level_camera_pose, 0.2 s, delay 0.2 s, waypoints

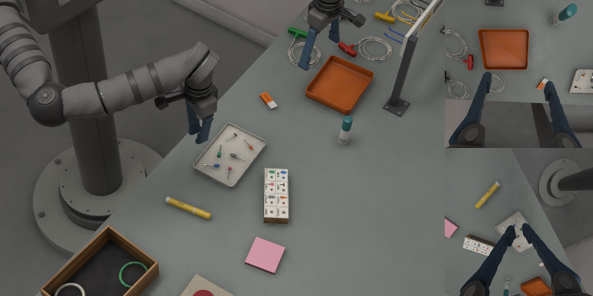R -31 1435 1143, -1 100 0, -53 -1 85, 17. L 288 1420 1419, 0 100 0, -66 0 -75, 124. Camera 1581, 2 79 61, 100 -2 0
R492859536499600500447499585017 L572855605500600500434500425124

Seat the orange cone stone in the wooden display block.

R509870543500600500400500504017
